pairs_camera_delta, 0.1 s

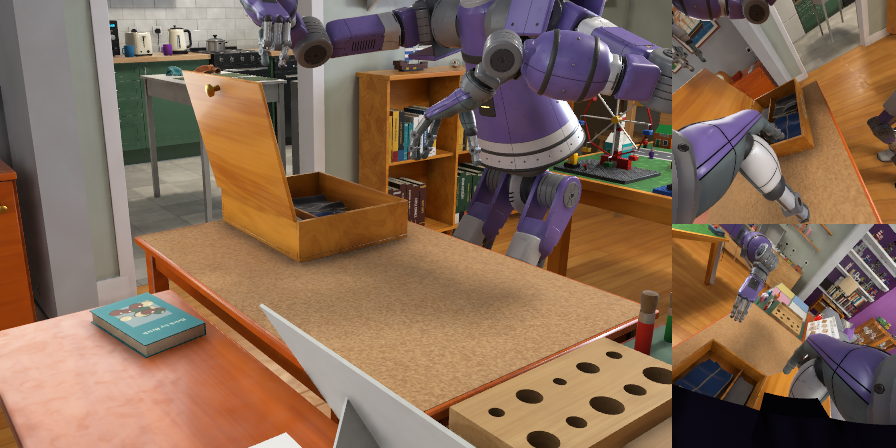R -125 -329 1350, -5 96 26, 56 24 -79, 33, tips 15 14 124, 15 80 125, 6 44 74, -10 40 66. L 215 -131 1290, 1 96 30, 80 17 -57, 96, tips 15 12 123, 21 -102 125, 4 -106 125, -13 -107 122. Base. Camera 1239, -1 -95 -30

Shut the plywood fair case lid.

R: position x=-2 y=-14 z=-17 rotation rx=-0.2 ry=-0.6 rz=+0.2 grip=+1 thumb thumb_x=+0 thumb_y=+0 thumb_z=+0 index index_x=+0 index_y=+0 index_z=+0 middle middle_x=+0 middle_y=+0 middle_z=+0 ring ring_x=+0 ring_y=+0 ring_z=-1 | L: position x=+13 y=+2 z=-10 rotation rx=+0.2 ry=-0.7 rz=-0.2 thumb thumb_x=+0 thumb_y=+0 thumb_z=+0 index index_x=+0 index_y=-4 index_z=-1 middle middle_x=+0 middle_y=+0 middle_z=+0 ring ring_x=+0 ring_y=+0 ring_z=+0 | base forward=+0 left=+0 turn_left=+0.0
